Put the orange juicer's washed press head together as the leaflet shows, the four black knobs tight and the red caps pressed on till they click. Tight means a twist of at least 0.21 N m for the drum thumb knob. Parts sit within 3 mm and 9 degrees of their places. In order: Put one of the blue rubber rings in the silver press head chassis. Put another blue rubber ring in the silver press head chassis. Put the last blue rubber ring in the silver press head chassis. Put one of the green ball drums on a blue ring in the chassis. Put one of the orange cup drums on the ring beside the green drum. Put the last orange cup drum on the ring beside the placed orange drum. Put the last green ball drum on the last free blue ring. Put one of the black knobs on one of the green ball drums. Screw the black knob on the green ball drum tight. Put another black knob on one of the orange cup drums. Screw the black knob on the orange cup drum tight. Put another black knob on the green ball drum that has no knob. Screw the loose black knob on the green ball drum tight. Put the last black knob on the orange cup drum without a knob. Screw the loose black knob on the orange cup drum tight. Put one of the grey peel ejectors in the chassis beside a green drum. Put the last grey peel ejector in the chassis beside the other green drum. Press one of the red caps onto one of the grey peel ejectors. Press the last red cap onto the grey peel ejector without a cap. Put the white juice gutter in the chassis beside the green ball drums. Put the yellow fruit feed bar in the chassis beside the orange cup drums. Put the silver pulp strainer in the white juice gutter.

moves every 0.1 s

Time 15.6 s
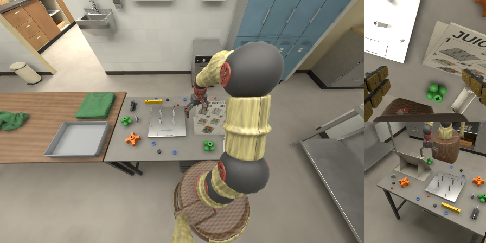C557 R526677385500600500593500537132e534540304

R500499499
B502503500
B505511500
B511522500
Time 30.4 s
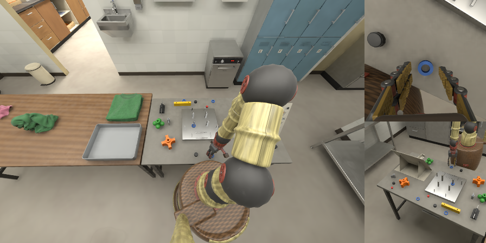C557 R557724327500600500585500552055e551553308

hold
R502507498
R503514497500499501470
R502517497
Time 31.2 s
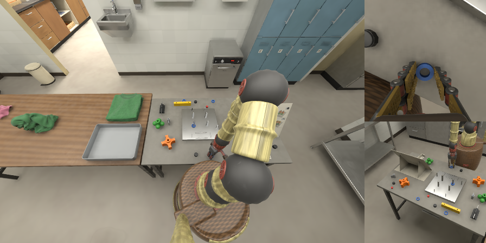C557 R557731326500600500585501553034e553559312

hold
hold
hold
hold
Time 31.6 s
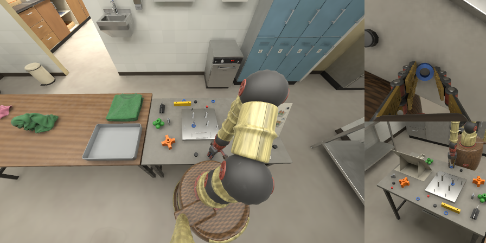C557 R557731326500600500585500553034e553559312

hold
R500491499e496495489
R500482500e493486480
R500468500500499500500e489477468
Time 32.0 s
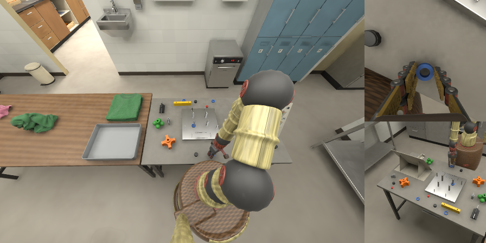C557 R557726326500600500585500553033e552556307

R500457499500498500500
R500450502500497500500
R499448506500497500500
R499451518499497500500
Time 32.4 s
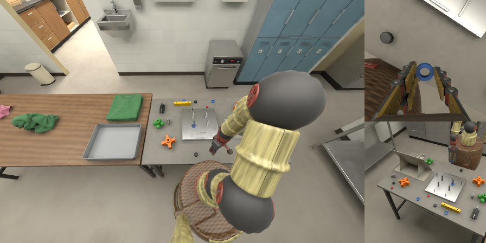C557 R557707328500600501583499556033e546544290

R498459530499497500500
R498473544499497501500
R498486552500497501500
R498495556500497501500
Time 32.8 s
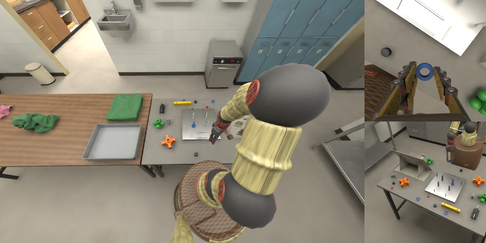C557 R556698346500600499580500560033e544541289

R497498556500496500500
R497498556501496500500
R497498555502497500500
R497499554502497501500
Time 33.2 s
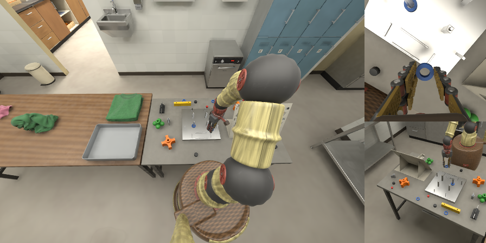C557 R555698368500600499577500563033e545545304

R497500553501497501500
R497501550501497500500
R498504543501498500500
R498506530501498500500
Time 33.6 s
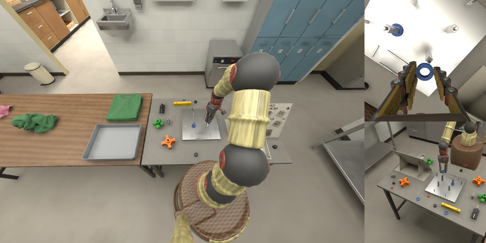C557 R555699388500600499575501566033e545551317

R499508516
R499505505
hold
hold
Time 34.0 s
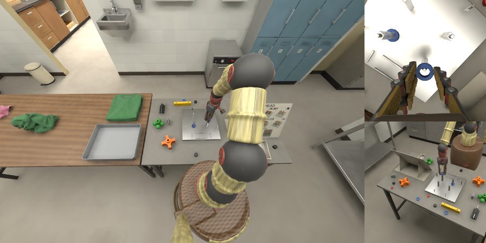C557 R554702390500600500574501567033e545554321

hold
hold
R500504499
R500510499
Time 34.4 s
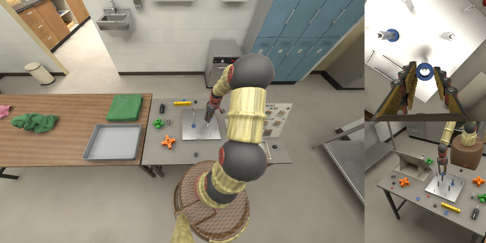C557 R554702391500600500574501567033e546554322

R500513498
R500511499501500500500
R500508498
R500507498
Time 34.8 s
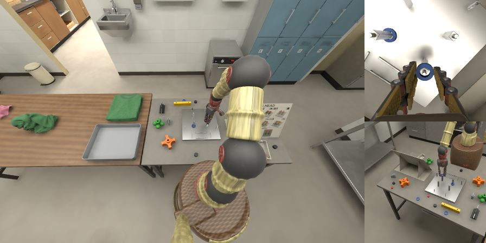C557 R554708390500600500574501567033e546557324

R499511499
R499518499
R499525498
R500528498
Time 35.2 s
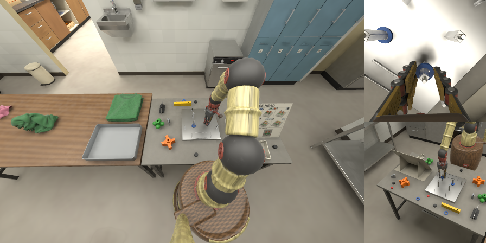C557 R554717390500600499574501567033e547561329

R500526499
R500522499
R500515498
R500508499
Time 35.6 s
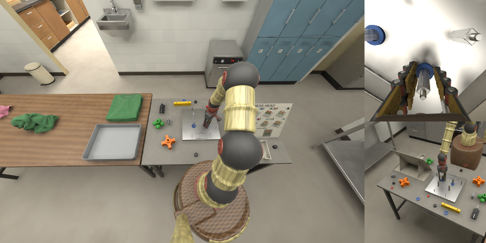C557 R555725390499600500574501567033e547567334

R500503498
hold
hold
R499500499500500499515
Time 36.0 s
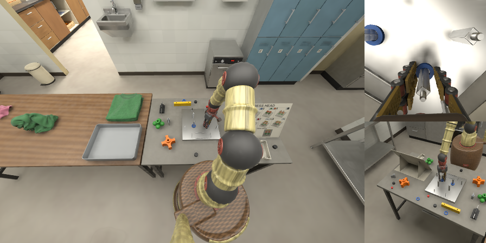C557 R555726390499600500575500567033e548568335

R499500499500500500512
R499500498500500500500
hold
hold
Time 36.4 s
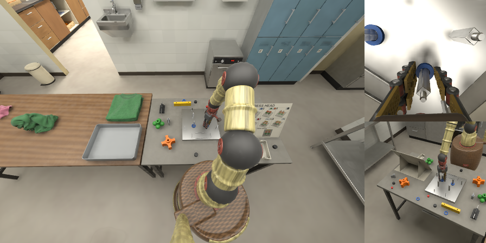C557 R554726390500600500574500567039e547568335

hold
R500499499
hold
hold
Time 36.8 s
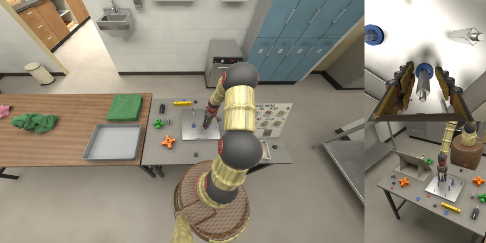C557 R555726390500600500574500567045e547568335

hold
R499491498
R499482498
R499468499
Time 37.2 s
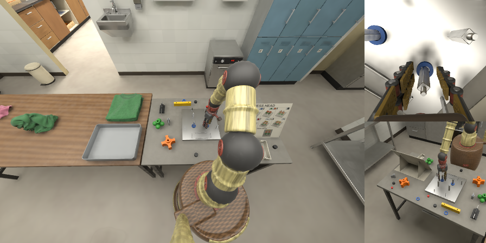C557 R554723390500600500575500567046e547566333

R500460499
R500455500
R500458499500500500509
R500467502
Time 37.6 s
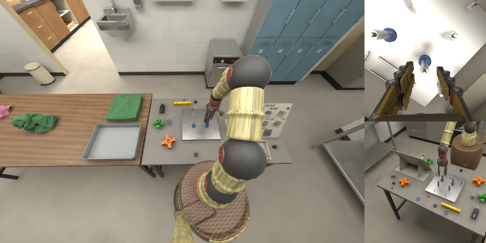C557 R555705390500600501574500567046e546556324

R501477506499499500500
R505485518
R510490531500498500500
R514495542500498500500
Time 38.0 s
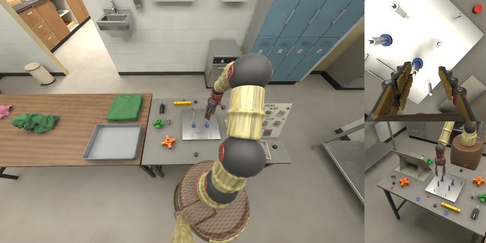C557 R557700397500600500573500568053e547555325

R516496549500497500500
R516497553500497500500
R516498553501497500500
R516498552501497500500
